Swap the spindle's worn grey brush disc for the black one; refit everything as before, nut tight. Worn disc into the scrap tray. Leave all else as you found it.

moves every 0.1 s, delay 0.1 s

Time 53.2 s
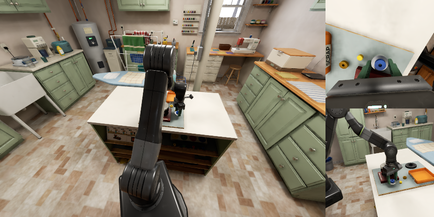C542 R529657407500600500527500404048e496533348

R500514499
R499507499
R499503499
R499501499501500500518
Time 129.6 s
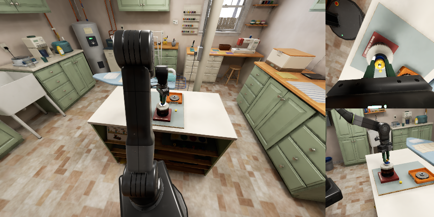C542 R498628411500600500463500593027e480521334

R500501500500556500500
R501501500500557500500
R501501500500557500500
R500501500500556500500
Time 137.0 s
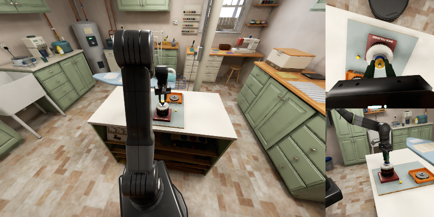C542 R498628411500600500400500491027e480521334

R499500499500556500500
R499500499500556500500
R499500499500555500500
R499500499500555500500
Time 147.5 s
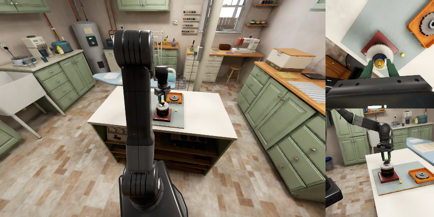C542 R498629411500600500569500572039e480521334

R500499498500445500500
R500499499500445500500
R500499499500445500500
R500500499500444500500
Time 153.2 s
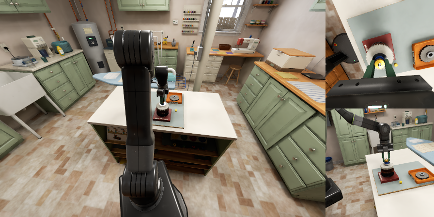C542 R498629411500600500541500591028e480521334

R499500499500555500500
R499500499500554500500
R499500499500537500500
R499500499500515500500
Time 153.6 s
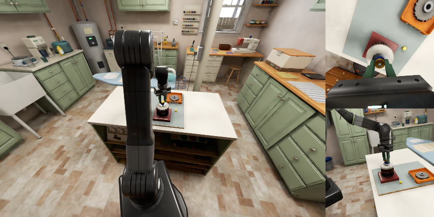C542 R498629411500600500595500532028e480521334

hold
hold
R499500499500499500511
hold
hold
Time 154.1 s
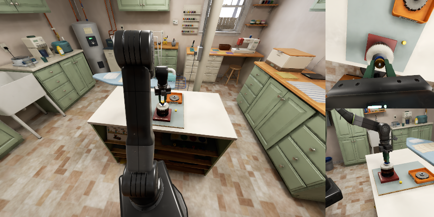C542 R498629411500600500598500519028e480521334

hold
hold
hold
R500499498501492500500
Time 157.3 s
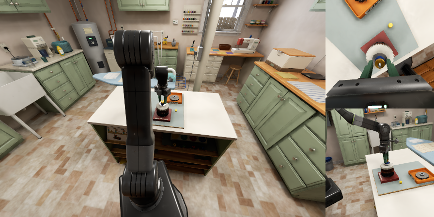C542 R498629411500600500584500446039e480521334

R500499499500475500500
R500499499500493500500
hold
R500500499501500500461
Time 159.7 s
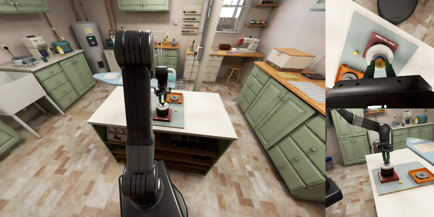C542 R498629411500600500405500469028e480522334

R499499499500555500500
R499499499500555500500
R499499499500556500500
R499499499500556500500
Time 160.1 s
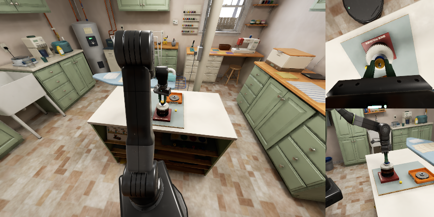C542 R498629411500600500413500550028e480522334

R499499499500556499500
R499499499500556499500
R499499499500556500500
R499499499500556500500
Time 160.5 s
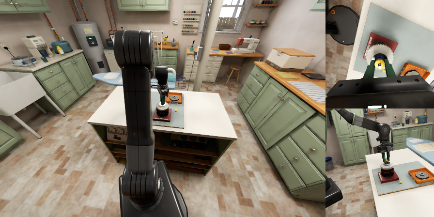C542 R498629411500600500479500598028e480521334

R499499499500556500500
R499499499500556500500
R500499499500556500500
R500499498500557500500
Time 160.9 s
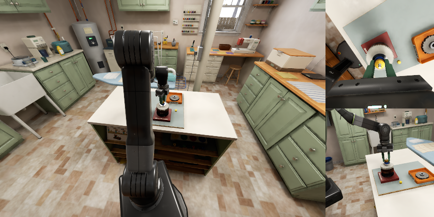C542 R498629411500600500557500582029e480522334

R500499498500557500500
R500500498500548500500
R499500499500527500500
hold
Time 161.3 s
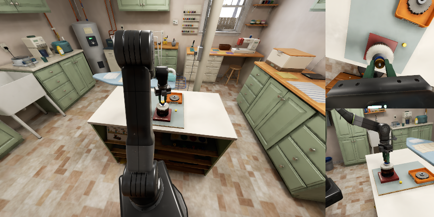C542 R498629411500600500597500522028e480521334

hold
R500499499500500500511
hold
hold
hold
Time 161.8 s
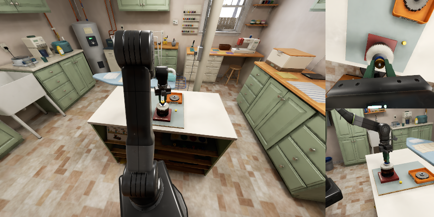C542 R498629411500600500598500520033e480521334

R499500498500499500500
R499500498500482500500
R500499499500460500500
R500499499500448500500
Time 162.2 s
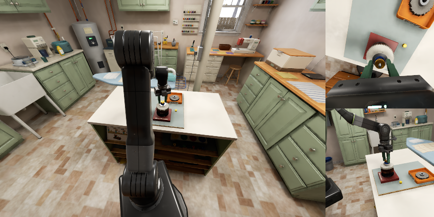C542 R498629411500600500592500538038e480522334

R500499499500445500500
R499499498500445500500
R499499498500445500500
R500499499500445500500
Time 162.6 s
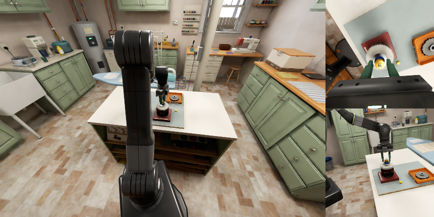C542 R498629411500600500535500594039e480522334

R500499499500445500500
R500499499500445500500
R500499499500445500500
R500499499500445500500
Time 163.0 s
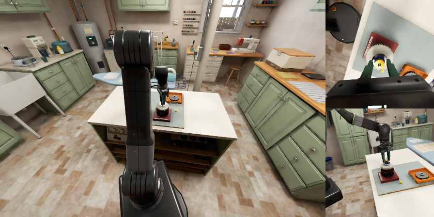C542 R498629411500600500454500589039e480521334

R500499499500447500500
R499499498500464500500
R499499498500485500500
hold
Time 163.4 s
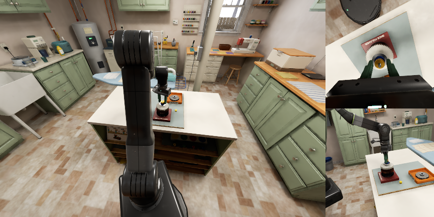C542 R498629411500600500410500544038e480521334

R500500499500500500461
hold
R500499499
hold
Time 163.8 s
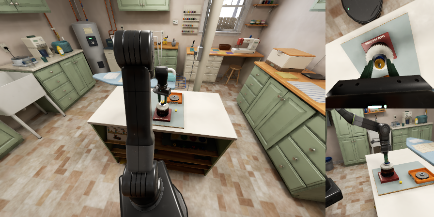C542 R498629411500600500410500543030e480521334

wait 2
R499499499500502500500
R499499499500519500500
R499499499500541500500
R499499499500542500500
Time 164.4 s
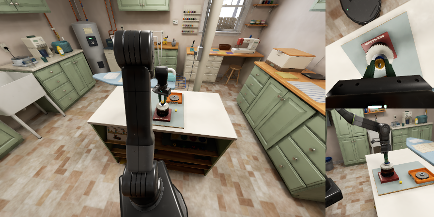C542 R498629411500600500415500552028e480522334

R499499499501529500500
R499499499501521500500
R499499499500519500500
R500499499500496500500
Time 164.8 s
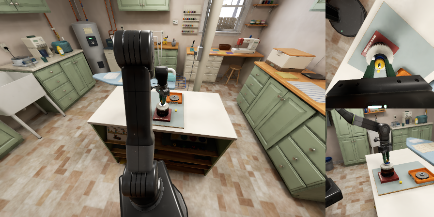C542 R498629411500600500448500585028e480521334

hold
hold
hold
hold
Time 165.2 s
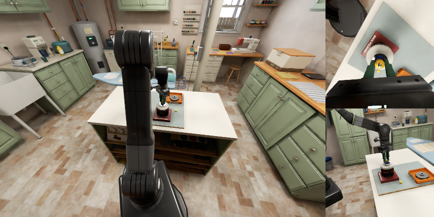C542 R498629411500600500445500584027e480521334

R499499499500500500515
hold
hold
hold
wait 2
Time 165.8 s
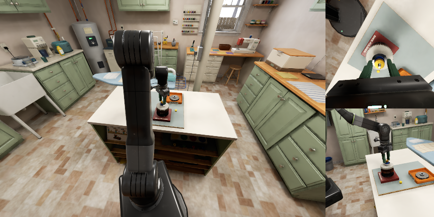C542 R498629411500600500445500584042e480521334

R500498498
R500493498
R500486499
R502477500500498500500
R505472501500497500500
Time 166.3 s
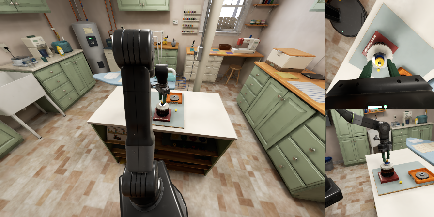C542 R498625411500600500445500584042e480521333

R511479503500496500500
R519490507500494500497
R530501513500493500500
R537509517500491500500
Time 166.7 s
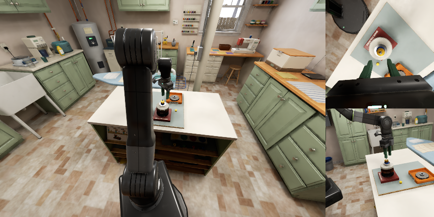C542 R505618414500600500439500579042e482520332

R539519517500490500500
R535529515501489500500
R528537512501488500500
R521543508501488499500
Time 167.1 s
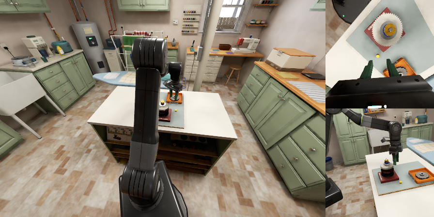C542 R521629421499600500427500568039e489527343

R514546505500489499500
R509545503500490500500
R505539501501492500500
R502531499501494499497
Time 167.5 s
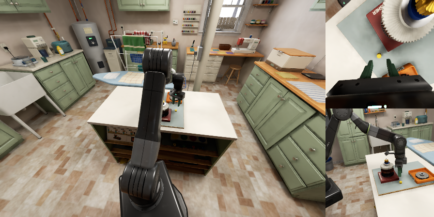C542 R527649424499600500417500556039e494536353

R500520499
R499511499500498500500
R499505499
R500502499
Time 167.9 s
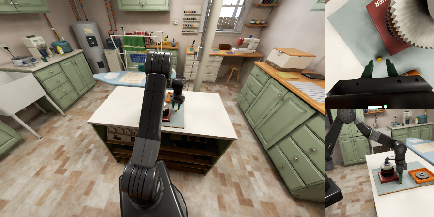C542 R527657424500600500414500551036e495541358

hold
hold
R499499499
R499503498
R500507498
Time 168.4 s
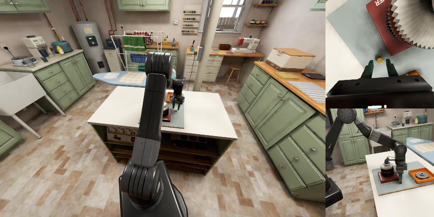C542 R527658424500600500414500551036e496541358

R500510499
R500511499
R500508499
R500504499
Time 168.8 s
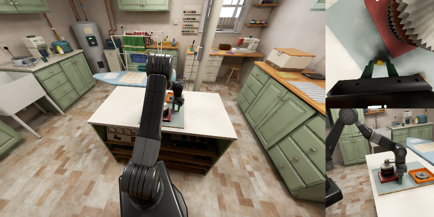C542 R527662424500600500414500551036e496543360

R499502499
hold
hold
R500499499
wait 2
R499499499500500500464
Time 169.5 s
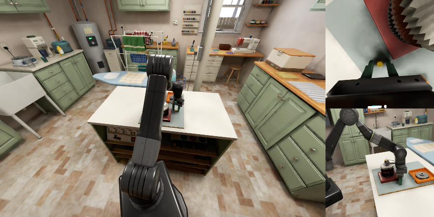C542 R527663424500600500414500551036e496544361

hold
hold
hold
hold
hold
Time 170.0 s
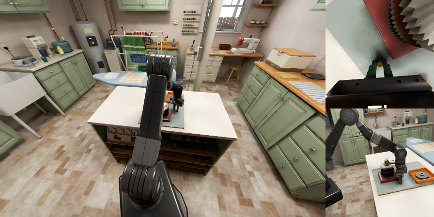C542 R527663424500600500414500551018e496544361

R500498499
R500493498
R500486498
R499474499500502500500
R498462499500505500500
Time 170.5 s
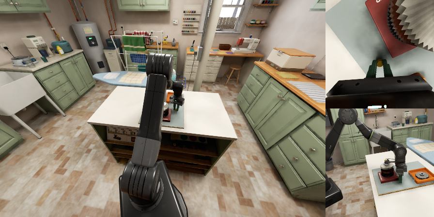C542 R527659424500600500414500552018e496542359

R496453497500507500500
R494449496500509500500
R490449495500510500500
R486450493500511500500
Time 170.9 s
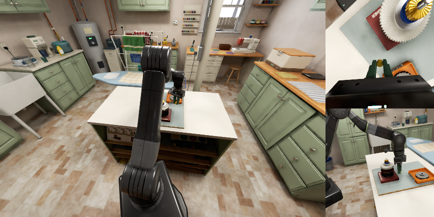C542 R525639423500600500421500561018e493534351

R479453490500511500500
R473457486500511500500
R465466483500511500500
R461474481500510500500
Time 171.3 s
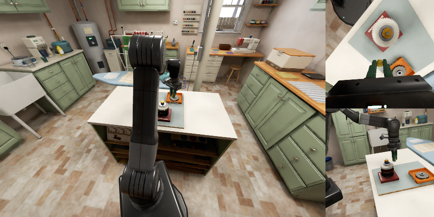C542 R516620418500600501433500574018e488525339

R462485482499509500500
R468495485500507501500
R478505489500505501500
R487511493500504500500
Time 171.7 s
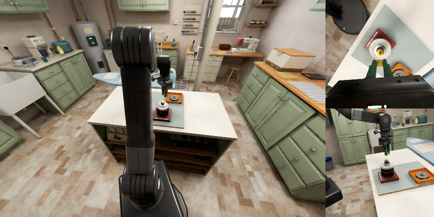C542 R501615412500600501442500582018e481519330

R493513496500503500500
R497511498
R499506499500501500500
R500502499
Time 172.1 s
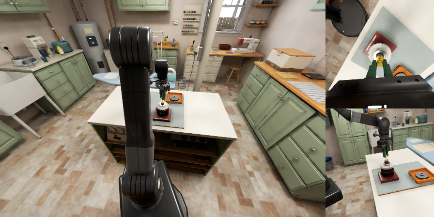C542 R498620411500600500445500584018e480519330

R500500499
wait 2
R500500499
R500502499
R500504499
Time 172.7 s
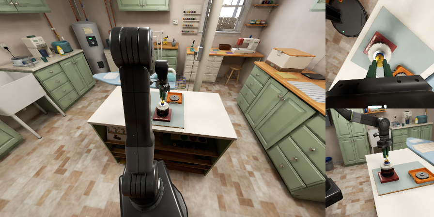C542 R498621411500600500446500584018e480519330

R500504499
R500504498
R500505498
R499505499
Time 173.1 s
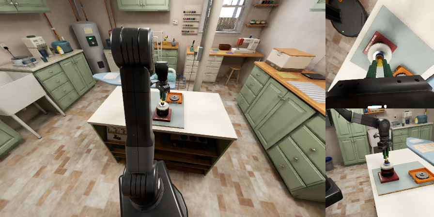C542 R498623411500600500446500584018e480520331

R499504499
R500502499
hold
hold
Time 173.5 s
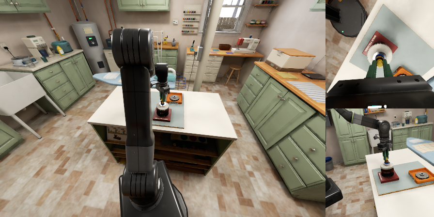C542 R498625411500600500446500584018e480520332

hold
R499502499
R499505499
R499508499
R499511498
R500513499
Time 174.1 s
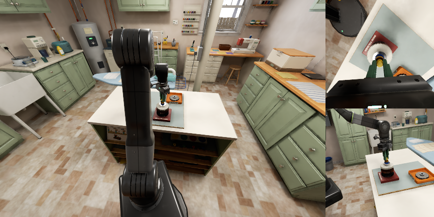C542 R498625411500600501446500584018e480520333

R500513499
R500510499
R500505499
R500502499
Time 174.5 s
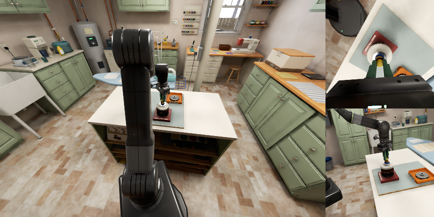C542 R498625411500600501446499584018e480521333

R500499499
R500498499
hold
hold
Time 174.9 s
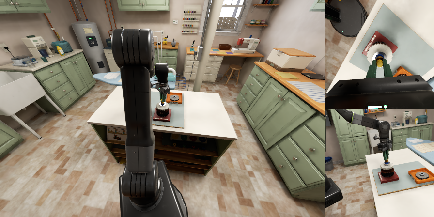C542 R498625411500600500446500584018e480520332

R500499499
R500500499
hold
hold
R500500499500500500527
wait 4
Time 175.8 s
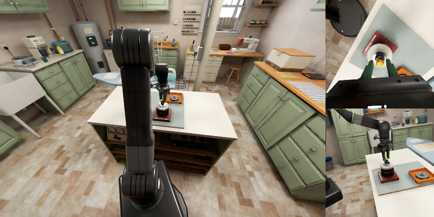C542 R498625411500600500446500584045e480520332

hold
R499495498
R499489498
R499480499500500500508
R500470499
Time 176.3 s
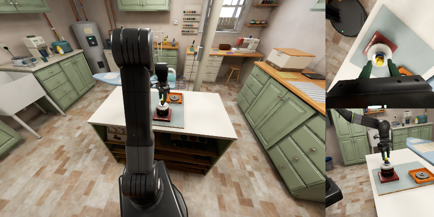C542 R498623411500600500446500584045e480520331

R500464498500500500513
R500462498
R500468499
R500478499
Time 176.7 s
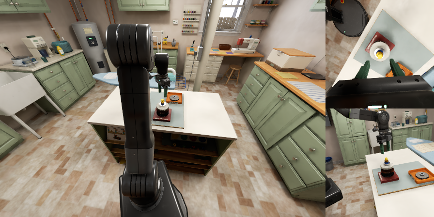C542 R498609411500600500446500584058e480517326

R499488499
R499495499
R500499498500500500503
R500500498
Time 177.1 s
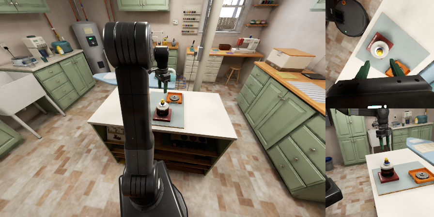C542 R498603411500600500446500584058e480517324

hold
hold
hold
hold
R500505499500500500496
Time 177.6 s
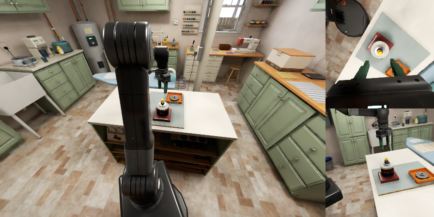C542 R498603411500600500446500584061e480517324

R500513499500500500489
R500522499
R499529499500500500483
R499533499
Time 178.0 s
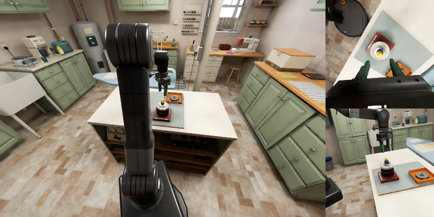C542 R498610411500600500446500584046e480517326

R500533499
R500531499
R500527499
R499518499
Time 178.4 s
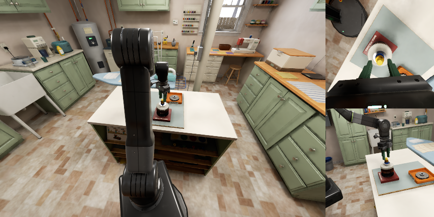C542 R498624411500600500446500584044e480520331

R499510499
R500505499
R500503498
hold
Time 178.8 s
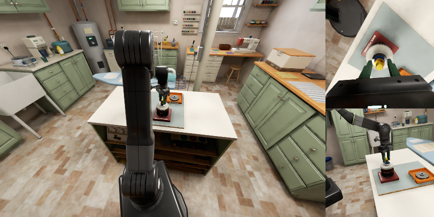C542 R498629411500600500446500584044e480522334

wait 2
R500499499500500500460
R500499499500500500460
R500499499501500500460
R499499499501500500464
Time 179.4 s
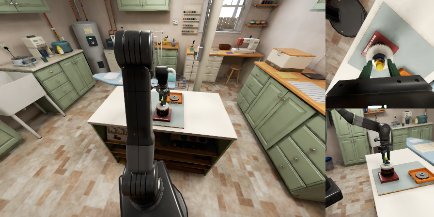C542 R498629411500600500446500584036e480522334

hold
R499499499500500500500
R499499499500506500500
R499499499500517500500
R499499499500525500500
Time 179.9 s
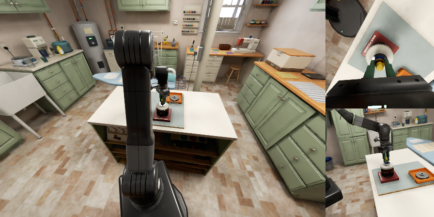C542 R498629411500600500447500585028e480521334

R500499499500528500500
R500499499500524500500
R500499499501516500500
R499499499501511500500
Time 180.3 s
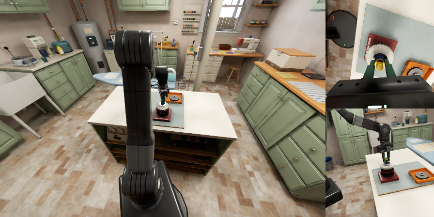C542 R498629411500600500481500598028e480522334

R499499499500509500500
R499499499500510500500
R500499499500510500500
R500499499500514500500
